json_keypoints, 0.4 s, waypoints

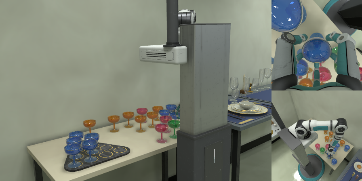R 258 -244 837, -1 1 -100, 24 97 0, 90, tips 0 -54 146, 50 -16 146, 31 43 146, -31 43 146, -50 -16 146. Base. Camera -978 1059 1398, 80 -57 -20, -59 -81 -3
{"arm": {"points": [258.5, -244.6, 957.0, 244.6, -297.5, 836.8, 270.7, -190.4, 837.2], "thumb": [0.0, -53.9, 146.3], "index": [50.3, -16.2, 146.4], "middle": [30.9, 42.9, 146.2], "ring": [-30.7, 42.7, 146.2], "little": [-50.3, -16.3, 146.2]}, "base": [0.0, 0.0, 0.000]}

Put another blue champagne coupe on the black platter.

{"arm": {"points": [257.9, -242.5, 950.6, 244.0, -297.0, 831.0, 271.2, -189.5, 830.2], "thumb": [0.0, -52.0, 146.3], "index": [49.7, -16.2, 146.4], "middle": [30.7, 42.0, 146.2], "ring": [-30.5, 42.0, 146.1], "little": [-49.9, -16.6, 146.2]}, "base": [0.6, 0.5, -0.001]}
